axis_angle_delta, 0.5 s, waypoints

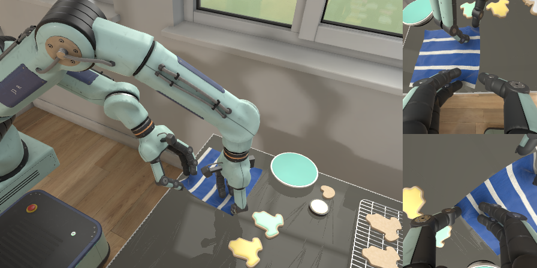R 305 -792 785, 0 0 -100, 71 71 0, 35, tips 0 -30 176, 15 28 178, -15 28 178. L 305 -639 792, 9 -57 -82, -100 -2 -10, 35, tips 0 30 177, 15 -28 178, -15 -28 178. Camera -182 -967 1475, 66 36 -66, 49 -87 0

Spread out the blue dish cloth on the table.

right position: -0.5 -0.5 -0.1; rotation: -0.95 -0.32 0.02 0.9; gripper: 3.6; thumb: 0.0 -0.1 0.0; index: 0.0 0.0 0.0; middle: 0.0 0.1 0.0
left position: -0.8 -0.1 -0.2; rotation: 0.93 -0.11 0.35 0.4; gripper: 3.6; thumb: 0.0 -0.1 0.1; index: 0.0 0.0 0.0; middle: 0.0 -0.1 0.0
